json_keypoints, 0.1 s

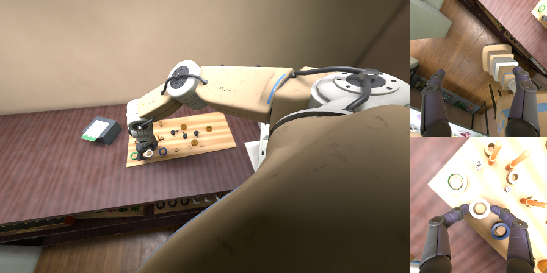R 514 -157 827, 25 4 -97, 16 -99 0, 41, tips 0 -26 146, 0 31 147. L 355 313 1280, 0 0 -100, 0 -100 0, 126, tips 0 75 146, 0 -74 147. Base. Head -48 53. Camera 66 -54 1468, 40 -45 -80, -74 -67 0
{"right": {"points": [483.1, -162.3, 942.9, 509.0, -127.4, 827.0, 518.4, -187.2, 826.9], "thumb": [0.0, -26.2, 146.3], "index": [0.0, 30.9, 146.9]}, "left": {"points": [355.4, 313.1, 1399.7, 355.3, 239.9, 1279.7, 355.1, 386.0, 1279.6], "thumb": [0.0, 74.5, 146.0], "index": [0.0, -74.0, 146.6]}, "base": [0.0, 0.0, 0.000], "head": [-0.839, 0.930]}

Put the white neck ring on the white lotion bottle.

{"right": {"points": [483.2, -162.4, 942.9, 510.4, -136.6, 827.0, 517.0, -178.2, 826.9], "thumb": [0.0, -20.3, 146.3], "index": [0.0, 24.9, 146.9]}, "left": {"points": [355.8, 313.1, 1399.5, 355.6, 239.8, 1279.7, 355.4, 385.9, 1279.4]}}
